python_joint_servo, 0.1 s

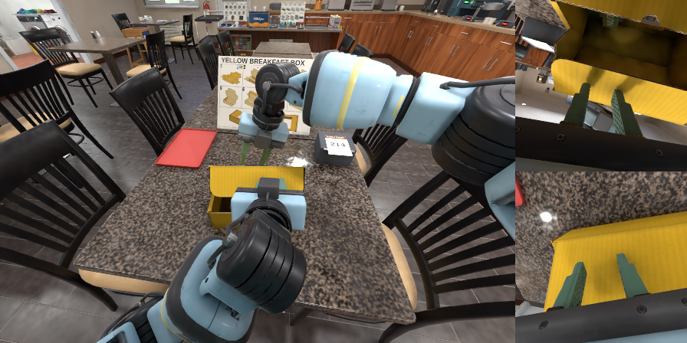R joints 133 10 -100 67 -69 74 54, 605 13 892, 1 26 -97, 1 -97 -26, 42. L joints 65 -6 -54 127 -26 -103 39, 487 -30 930, 90 -12 -41, 11 99 -5, 30. Torso joints 315. Base. Head 0 44. Camera 225 0 1220, 72 0 -69, 0 -100 0
right.servo_j([2.328, 0.170, -1.738, 1.169, -1.207, 1.295, 0.943])
right.gripper.move(0.042)
left.servo_j([1.127, -0.112, -0.949, 2.220, -0.461, -1.795, 0.674])
left.gripper.move(0.030)
torso.move(0.315)
base.move(0.000, 0.000, 0.000)
head.move(0.000, 0.767)

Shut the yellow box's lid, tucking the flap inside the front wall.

right.servo_j([2.326, 0.170, -1.738, 1.167, -1.206, 1.295, 0.941])
left.servo_j([1.127, -0.111, -0.948, 2.219, -0.459, -1.795, 0.674])
